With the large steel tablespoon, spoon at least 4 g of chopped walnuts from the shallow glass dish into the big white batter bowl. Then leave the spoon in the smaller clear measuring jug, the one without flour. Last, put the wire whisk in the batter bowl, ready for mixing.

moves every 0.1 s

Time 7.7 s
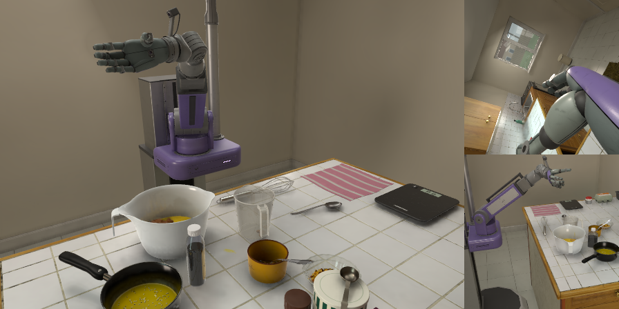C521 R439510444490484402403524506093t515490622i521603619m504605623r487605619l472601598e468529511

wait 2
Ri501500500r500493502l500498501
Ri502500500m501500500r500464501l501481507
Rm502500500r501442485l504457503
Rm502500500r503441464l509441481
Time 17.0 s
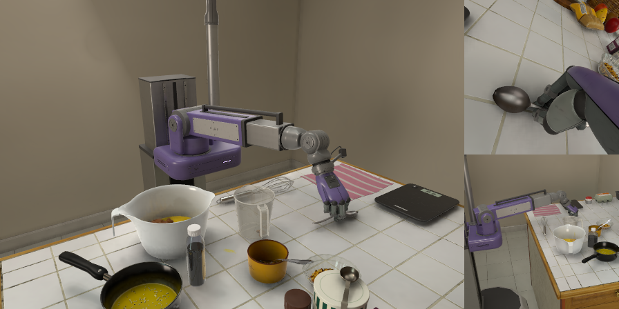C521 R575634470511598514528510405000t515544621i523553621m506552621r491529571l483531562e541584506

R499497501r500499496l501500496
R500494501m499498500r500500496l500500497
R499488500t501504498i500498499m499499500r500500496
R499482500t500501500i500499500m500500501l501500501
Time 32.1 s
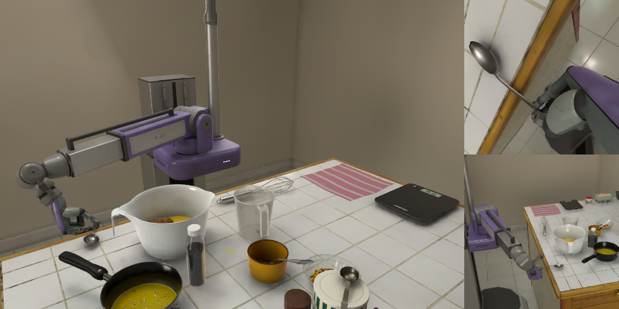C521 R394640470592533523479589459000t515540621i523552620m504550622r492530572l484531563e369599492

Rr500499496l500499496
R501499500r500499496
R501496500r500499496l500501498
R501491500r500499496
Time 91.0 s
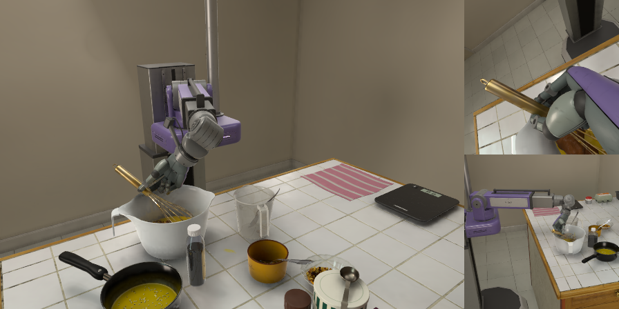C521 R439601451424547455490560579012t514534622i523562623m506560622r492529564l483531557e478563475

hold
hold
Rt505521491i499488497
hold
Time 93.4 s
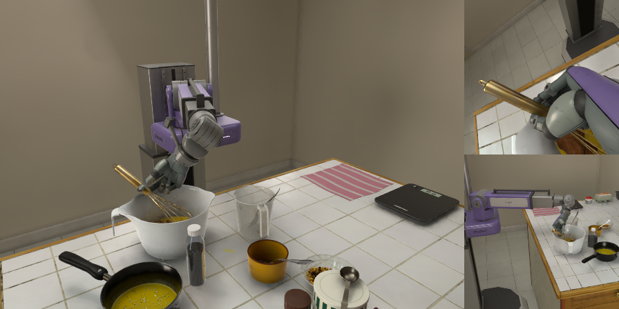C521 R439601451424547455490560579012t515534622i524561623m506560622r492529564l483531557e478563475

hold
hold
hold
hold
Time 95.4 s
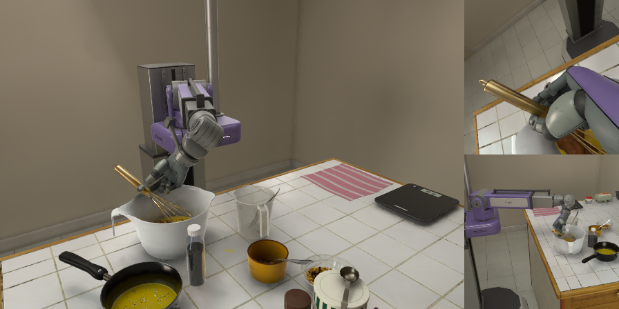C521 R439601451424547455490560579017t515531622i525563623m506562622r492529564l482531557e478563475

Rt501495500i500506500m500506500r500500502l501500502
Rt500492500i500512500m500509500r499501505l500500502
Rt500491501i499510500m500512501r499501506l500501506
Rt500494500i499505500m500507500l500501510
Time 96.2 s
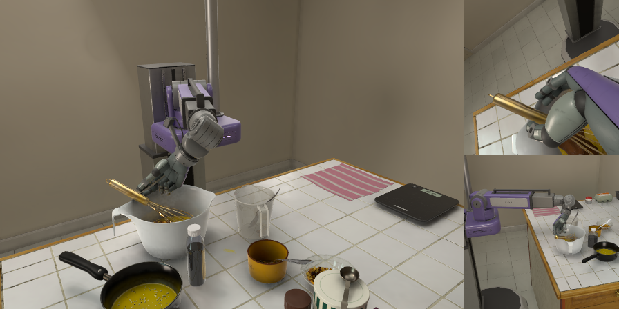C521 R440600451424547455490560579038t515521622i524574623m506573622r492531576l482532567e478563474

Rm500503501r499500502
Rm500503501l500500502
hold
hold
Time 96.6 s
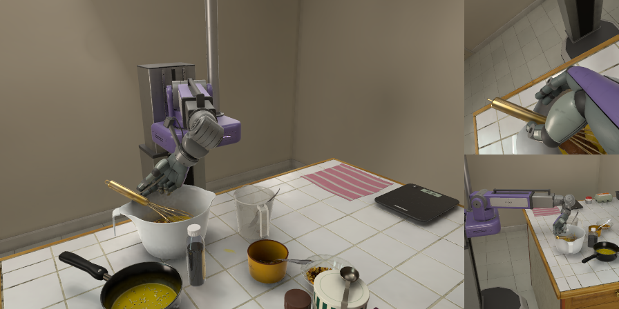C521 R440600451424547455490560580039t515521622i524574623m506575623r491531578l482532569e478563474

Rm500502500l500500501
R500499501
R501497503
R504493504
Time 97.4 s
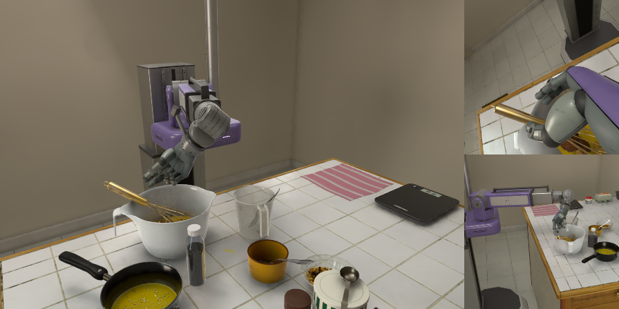C521 R444594453424546453489561578039t515521622i524574623m506575623r491531578l482532570e481556478

R504464491491498498500
R502462489490498498500
R502463488490498499500
R501468489491498499500
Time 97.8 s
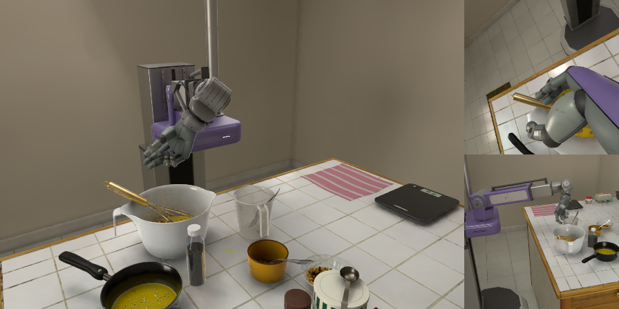C521 R446577448427541445490572568039t515521622i524574623m506575622r491531578l482532570e482543479

R501477493494498499500
R500486496496499500500
hold
hold
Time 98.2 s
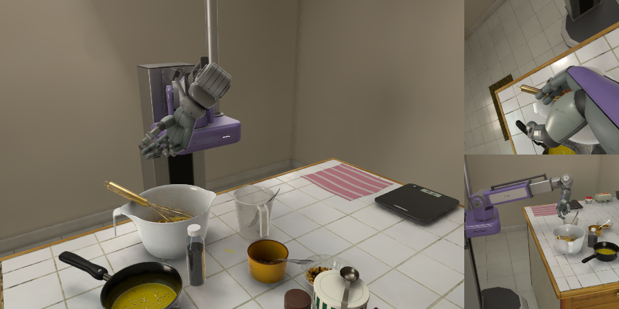C521 R446570446428538442489577563039t515521622i524574623m506575622r491531578l482532570e482537479

hold
hold
hold
hold
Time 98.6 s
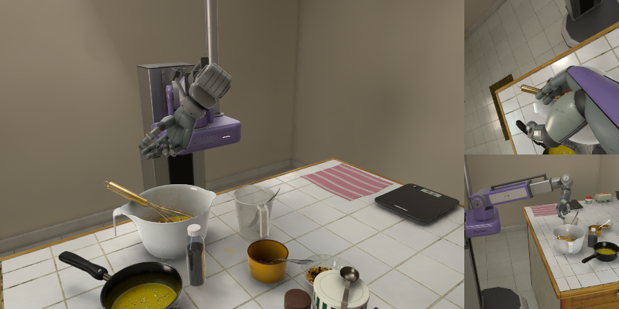C521 R446570446428538442489577563039t515521622i524574623m506575622r491531578l482532570e482537479

hold
hold
hold
hold
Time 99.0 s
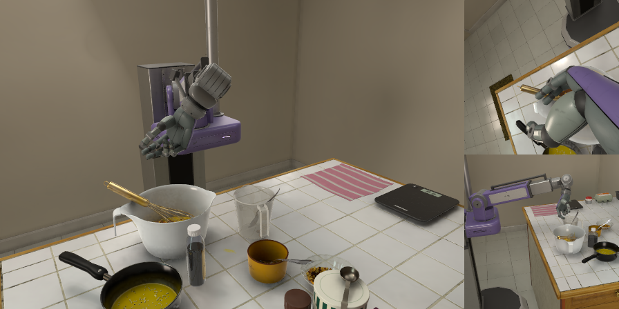C521 R446571446428538442489577563039t515521622i524574623m506575622r491531578l482532570e482537479

hold
hold
hold
hold
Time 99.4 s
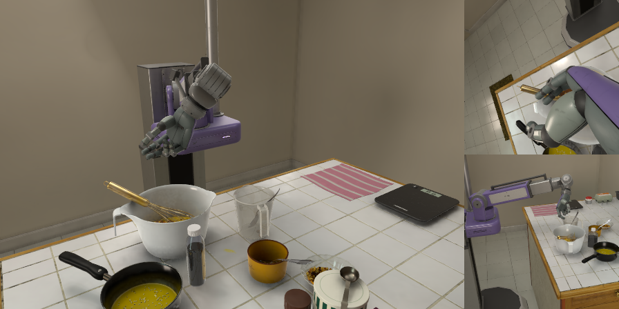C521 R446571446428538442489577563039t515521622i524574623m506575622r491531578l482532570e482538479

hold
hold
hold
hold
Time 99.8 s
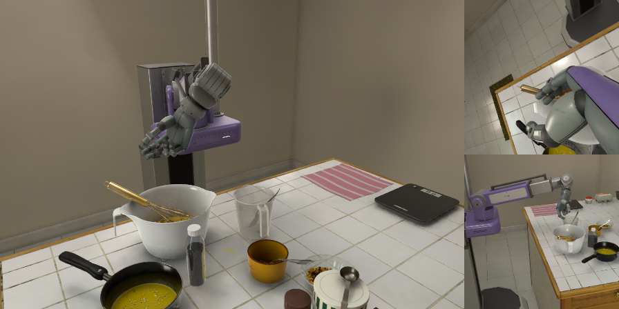C521 R446571446428538442489577563039t515521622i524574623m506575622r491531578l482532570e482538479

hold
hold
hold
hold
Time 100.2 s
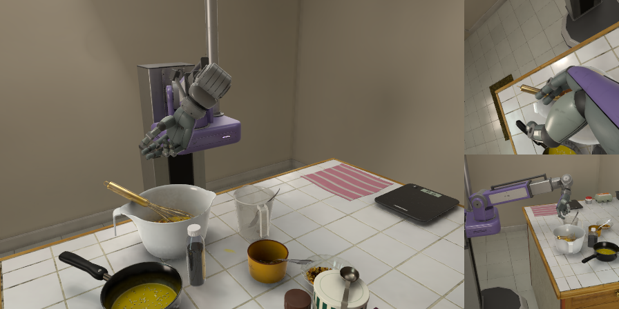C521 R446571446428538442489577563039t515521622i524574623m506575622r491531578l482532570e482538479

done
